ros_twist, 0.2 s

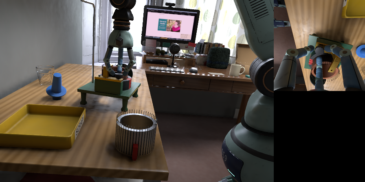R 439 -148 155, 0 0 -100, 88 -48 0, 34, tips 0 -25 147, 22 13 147, -22 12 146. Base. Camera 386 611 320, -2 -95 -30, -100 0 8

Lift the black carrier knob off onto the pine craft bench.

twist: {linear: {x: 0.000, y: 0.000, z: -0.027}, angular: {x: 0.00, y: 0.01, z: -1.13}}
gripper: {position: 0.016}
thumb: {thumb_x: 0.000, thumb_y: 0.062, thumb_z: 0.000}
index: {index_x: -0.048, index_y: -0.028, index_z: -0.002}
middle: {middle_x: 0.054, middle_y: -0.029, middle_z: -0.003}
cmd_vel: {linear: {x: 0.000, y: 0.000}, angular: {z: 0.00}}
